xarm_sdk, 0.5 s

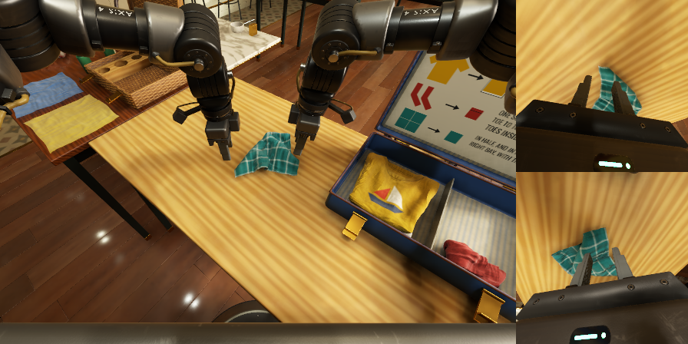R 556 -111 124, 1 9 -100, -98 20 1, 37. L 541 84 120, 1 -7 -100, 100 -2 1, 38. Base. Head 0 52. Camera 125 0 556, 61 0 -79, 0 -100 0
right.set_servo_cartesian([555.5, -111.0, 124.5, 179.6, 5.2, -101.6])
right.set_gripper_position(286)
left.set_servo_cartesian([540.8, 83.8, 120.2, 179.2, 3.7, 88.9])
left.set_gripper_position(290)
base.move(0.0, 0.0, 0.0)
head.move(0.1, 52.1)

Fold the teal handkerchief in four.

right.set_servo_cartesian([556.1, -111.3, 107.0, 179.6, 5.2, -101.1])
left.set_servo_cartesian([541.1, 76.4, 103.9, 179.0, 2.5, 74.0])
